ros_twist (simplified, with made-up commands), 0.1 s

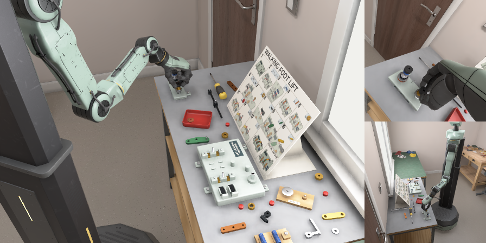R 623 -122 67, 2 -2 -100, 75 -66 3, 15, tips 16 38 148, 31 73 149, 8 72 148, -13 52 68. Base. Camera -578 -665 965, 70 31 -65, 37 -93 -5

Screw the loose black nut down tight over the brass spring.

twist: {linear: {x: -0.006, y: 0.013, z: -0.001}, angular: {x: 0.06, y: -0.01, z: -0.07}}
gripper: {position: 0.001}
thumb: {thumb_x: 0.000, thumb_y: 0.000, thumb_z: 0.000}
index: {index_x: 0.000, index_y: 0.000, index_z: 0.000}
middle: {middle_x: 0.000, middle_y: 0.000, middle_z: 0.000}
ring: {ring_x: 0.000, ring_y: 0.000, ring_z: 0.000}
cmd_vel: {linear: {x: 0.000, y: 0.000}, angular: {z: -0.01}}
